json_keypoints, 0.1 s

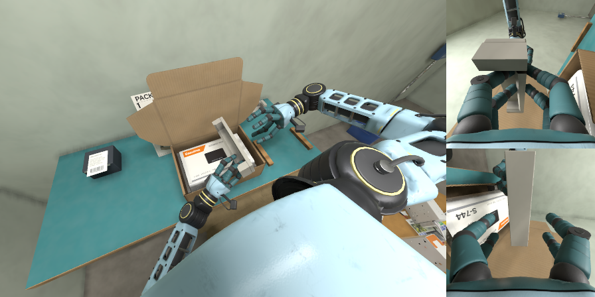R 317 -347 265, 24 91 -35, 9 33 94, 79, tips 19 -48 131, 19 47 131, -19 47 132, -19 -48 131. L 280 -241 209, 14 -94 31, -9 -33 -94, 10, tips 19 13 130, 19 -13 130, -19 -12 131, -19 13 131. Base. Head -38 54. Camera 108 -40 641, 46 -37 -81, -62 -79 0
{"right": {"points": [287.8, -455.8, 306.3, 312.2, -363.4, 218.5, 321.0, -330.4, 311.4], "thumb": [18.5, -47.7, 131.2], "index": [18.6, 47.5, 131.4], "middle": [-18.6, 47.0, 131.6], "ring": [-18.6, -47.5, 131.3]}, "left": {"points": [263.0, -127.9, 170.9, 279.0, -245.5, 194.5, 281.6, -235.6, 222.7], "thumb": [18.6, 13.0, 130.4], "index": [18.6, -13.1, 130.3], "middle": [-18.6, -12.2, 130.8], "ring": [-18.6, 13.3, 131.0]}, "base": [0.0, 0.0, 0.000], "head": [-0.664, 0.941]}

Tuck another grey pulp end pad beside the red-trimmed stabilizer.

{"right": {"points": [287.8, -455.8, 306.3, 312.2, -363.4, 218.2, 321.0, -330.3, 311.6], "thumb": [18.5, -47.9, 131.1], "index": [18.6, 47.8, 131.4], "middle": [-18.6, 47.4, 131.6], "ring": [-18.6, -47.9, 131.3]}, "left": {"points": [263.0, -127.9, 171.0, 279.4, -243.8, 199.3, 281.2, -237.2, 218.1], "thumb": [18.6, 5.3, 127.0], "index": [18.6, 0.0, 125.2], "middle": [-18.6, 7.8, 120.8], "ring": [-18.6, -4.2, 123.6]}, "base": [0.2, 0.0, 0.000], "head": [-0.669, 0.942]}
